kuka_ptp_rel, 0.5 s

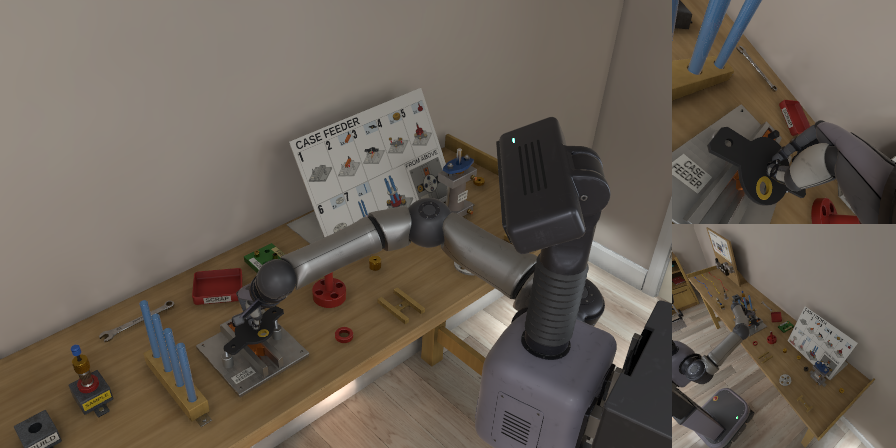R joints 103 9 71 73 -110 -74 88, 611 39 84, 0 0 -100, 95 -33 0, 0, tips 12 30 104, 14 45 106, 6 37 58, -8 34 52. Torso joints 721. Base. Camera -138 742 1079, 48 -64 -60, -81 -59 -3

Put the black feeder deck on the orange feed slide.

PTP_REL {A1 -1.26, A2 -2.60, A3 1.33, A4 -3.51, A5 -0.49, A6 -3.02, A7 2.19}
SET_middle({middle_x 0.0, middle_y 0.0, middle_z -2.6})
SET_ring({ring_x 0.0, ring_y 0.5, ring_z -2.0})
